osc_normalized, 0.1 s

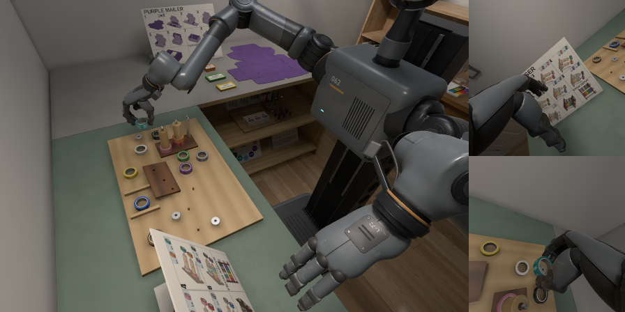R 675 -339 141, 0 0 -100, 86 -51 1, 38, tips 17 17 123, 26 72 124, 6 70 125, -13 40 61. L 499 322 269, 0 0 -100, -100 0 0, 96, tips 17 13 122, 29 -106 123, 6 -107 125, -18 -107 121. Base. Camera 707 388 660, -34 -62 -71, -90 44 5

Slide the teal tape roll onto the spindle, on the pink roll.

[-0.101, 0.072, 0.053, 0.000, 0.000, 0.000, 0.52, 0.000, 0.000, 0.000, 0.000, 0.000, 0.000, 0.000, 0.000, 0.000, 0.000, 0.000, 0.000, 0.000, 0.000, 0.000, 0.000, 0.000, 0.000, -1.00, 0.000, 0.000, 0.000, 0.000, 0.000, 0.000, 0.000, 0.000, 0.000, 0.000, 0.000, 0.000, 0.000, 0.000, 0.000]
